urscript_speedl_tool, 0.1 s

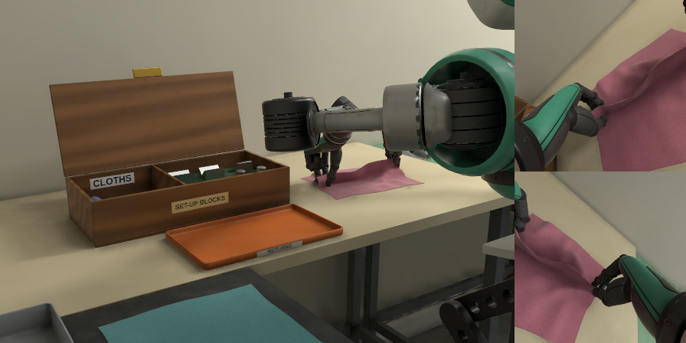R 357 386 1491, -1 100 2, -50 -2 87, 0, tips 15 37 124, 24 48 125, 6 48 125, -10 43 56, -22 42 51. L 169 421 1396, -1 100 3, 42 3 -91, 3, tips 16 -40 122, 23 -58 124, 6 -58 124, -10 -40 59, -21 -40 53. Base. Camera 434, 0 27 96, 100 1 0

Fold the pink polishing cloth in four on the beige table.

speedl(in_tool([0.000, 0.000, 0.000, 0.00, 0.00, 0.00]), a=5) # right
rq_move(255) # right
set_thumb([0.000, 0.000, 0.000]) # right
set_index([0.000, 0.000, 0.000]) # right
set_middle([0.000, 0.000, 0.000]) # right
set_ring([0.000, 0.000, 0.000]) # right
set_little([0.000, 0.000, 0.000]) # right
speedl(in_tool([0.000, 0.000, 0.000, 0.00, 0.00, 0.00]), a=5) # left
rq_move(233) # left
set_thumb([0.000, 0.000, 0.000]) # left
set_index([0.000, 0.000, 0.000]) # left
set_middle([0.000, 0.000, 0.000]) # left
set_ring([0.008, 0.003, 0.010]) # left
set_little([0.000, 0.000, 0.000]) # left
set_base([0.000, 0.000, 0.00])
